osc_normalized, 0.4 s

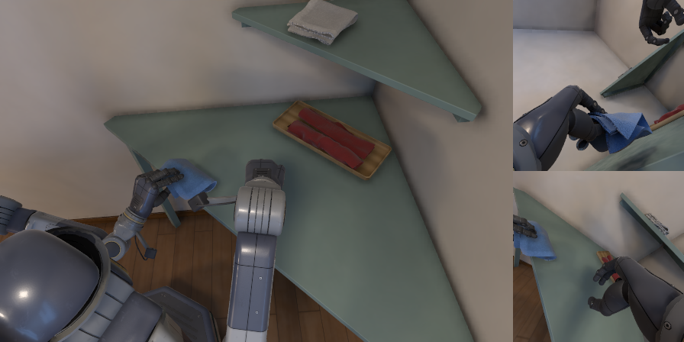R 417 -276 192, 16 7 -99, 89 42 17, 32, tips 15 23 125, 23 70 125, 6 70 125, -10 40 66, -21 39 59. L 424 -23 93, 96 -20 -20, -19 4 -98, 5, tips 13 -29 126, 26 -48 125, 9 -51 126, -10 -43 56, -22 -42 51. Base. Camera 99 -464 776, 51 30 -81, 45 -89 -5

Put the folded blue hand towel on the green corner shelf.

[0.000, 0.000, 0.000, 0.000, 0.000, 0.000, 0.34, 0.000, 0.000, 0.000, 0.000, 0.000, 0.000, 0.000, 0.000, 0.000, 0.000, 0.000, 0.000, 0.000, 0.000, 0.000, 0.081, 0.014, 0.315, 0.011, 0.062, 0.025, 1.00, 0.000, 0.000, 0.000, 0.000, 0.000, 0.000, 0.000, 0.000, 0.000, 0.000, 0.000, 0.000, 0.000, 0.000, 0.000, 0.000, 0.000, 0.000]
